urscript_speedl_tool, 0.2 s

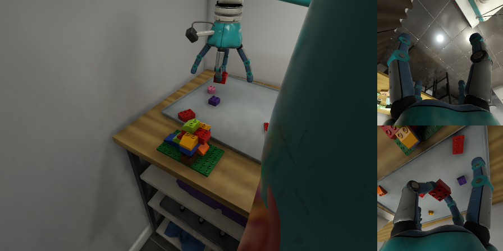R 86 208 461, 0 100 0, 34 0 94, 25, tips 0 -19 122, 76 0 122, 0 19 122, -75 0 122. L -295 189 -511, 0 100 0, 53 0 85, 126, tips 0 73 123, 73 0 123, 0 -73 123, -73 0 123. Base. Head -58 40. Camera 375, 0 64 77, 100 0 0

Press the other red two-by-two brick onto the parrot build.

speedl(in_tool([-0.009, -0.291, 0.013, -0.01, 0.01, 0.48]), a=5) # right
rq_move(235) # right
set_thumb([0.000, 0.000, 0.000]) # right
set_index([0.000, 0.000, 0.000]) # right
set_middle([0.000, 0.000, 0.000]) # right
set_ring([0.000, 0.000, 0.000]) # right
speedl(in_tool([0.000, 0.000, 0.000, 0.00, 0.00, 0.00]), a=5) # left
rq_move(0) # left
set_thumb([0.000, 0.000, 0.000]) # left
set_index([0.000, 0.000, 0.000]) # left
set_middle([0.000, 0.000, 0.000]) # left
set_ring([0.000, 0.000, 0.000]) # left
set_base([0.000, 0.000, 0.00])
set_head([0.00, 0.00])
